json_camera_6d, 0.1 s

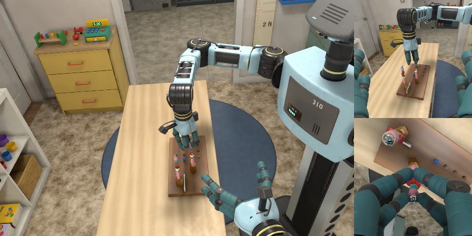R 33 93 1034, 9 75 66, -51 -53 68, 0, tips 19 -6 131, 19 7 131, -19 13 132, -19 -13 132. L 128 135 645, -27 -54 80, 96 -18 20, 112, tips 19 66 131, 19 -66 131, -19 -66 131, -19 66 131. Base. Camera 943, -9 -75 -66
{"right": {"position": [0.033, 0.093, 1.034], "rotation": [-0.858, 0.393, -0.330, -0.506, -0.532, 0.679], "gripper": 0.000, "thumb": [0.019, -0.006, 0.131], "index": [0.019, 0.007, 0.131], "middle": [-0.019, 0.013, 0.132], "ring": [-0.019, -0.013, 0.132]}, "left": {"position": [0.128, 0.135, 0.645], "rotation": [-0.037, -0.825, -0.564, 0.963, -0.181, 0.202], "gripper": 0.112, "thumb": [0.019, 0.066, 0.131], "index": [0.019, -0.066, 0.131], "middle": [-0.019, -0.066, 0.131], "ring": [-0.019, 0.066, 0.131]}, "base": [0.000, 0.000, 0.000]}

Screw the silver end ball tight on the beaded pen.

{"right": {"position": [0.033, 0.091, 1.035], "rotation": [-0.912, 0.328, -0.247, -0.400, -0.575, 0.713], "gripper": 0.000, "thumb": [0.019, -0.004, 0.131], "index": [0.019, 0.003, 0.130], "middle": [-0.019, 0.007, 0.130], "ring": [-0.019, -0.007, 0.130]}, "left": {"position": [0.128, 0.135, 0.645], "rotation": [-0.036, -0.825, -0.563, 0.963, -0.180, 0.202], "gripper": 0.112, "thumb": [0.019, 0.066, 0.131], "index": [0.019, -0.066, 0.131], "middle": [-0.019, -0.066, 0.131], "ring": [-0.019, 0.066, 0.131]}, "base": [0.000, 0.000, 0.000]}
